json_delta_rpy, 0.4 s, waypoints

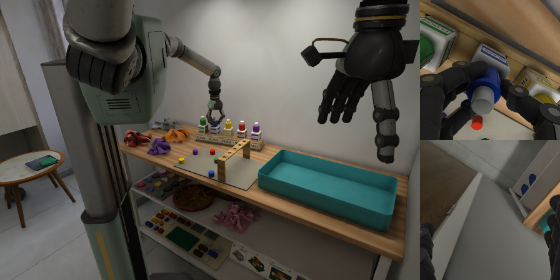R 516 -383 511, 0 0 -100, 0 100 0, 126, tips 0 -75 145, 23 74 147, 0 74 147, -23 74 147. L 301 721 133, 0 -1 -100, 100 -4 0, 28, tips 0 18 144, 23 -11 143, 0 -29 148, -23 -3 141. Base. Camera 289 -753 670, -2 91 -41, 100 0 -5

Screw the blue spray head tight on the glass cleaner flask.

{"right": {"position": {"x": -0.4, "y": -0.1, "z": 0.2}, "rotation": {"roll": 0.0, "pitch": -0.1, "yaw": 0.0}}, "left": {"position": {"x": -1.1, "y": 1.1, "z": -0.2}, "rotation": {"roll": 0.1, "pitch": 0.0, "yaw": -0.9}, "grip": 0.22, "thumb": {"thumb_x": 0.0, "thumb_y": 1.0, "thumb_z": 0.0}, "index": {"index_x": 0.0, "index_y": 0.0, "index_z": -0.1}, "middle": {"middle_x": 0.0, "middle_y": -0.7, "middle_z": 0.6}, "ring": {"ring_x": 0.0, "ring_y": -1.4, "ring_z": 0.5}}, "base": {"forward": 0.0, "left": 0.1, "turn_left": -0.1}}
